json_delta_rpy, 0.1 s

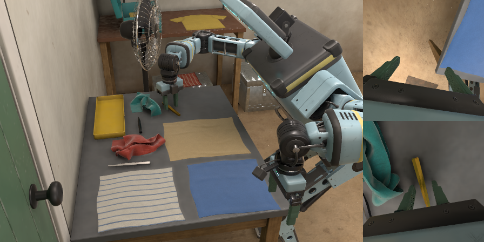R 523 -249 783, -1 0 -100, -92 -39 1, 40. L 332 498 875, 0 0 -100, 0 -100 0, 110. Base. Camera 692 1115 1554, -13 -84 -53, -99 17 -2

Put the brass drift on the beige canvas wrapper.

{"right": {"position": {"x": 0.0, "y": 0.0, "z": -1.8}}}
